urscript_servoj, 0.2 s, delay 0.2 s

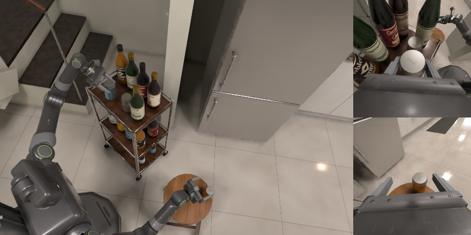R joints 29 16 88 2 -58 16, 726 -309 661, 86 -11 -50, -13 -99 0, 110. L joints 54 68 85 101 -100 -26, 561 393 982, 44 -59 -68, -80 -59 0, 65. Torso joints 434. Camera 257 -437 2060, 38 36 -85, 79 -61 10
servoj([0.5140, 0.2728, 1.5440, 0.0370, -1.0191, 0.2781]) # right
rq_move(0) # right
servoj([0.9407, 1.1856, 1.4835, 1.7648, -1.7406, -0.4616]) # left
rq_move(104) # left
set_torso([0.434])

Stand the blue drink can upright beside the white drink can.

servoj([0.5261, 0.2056, 1.3969, -0.2457, -0.9249, 0.5043]) # right
servoj([0.8831, 1.1045, 1.4290, 1.6576, -1.6453, -0.5268]) # left
rq_move(126) # left
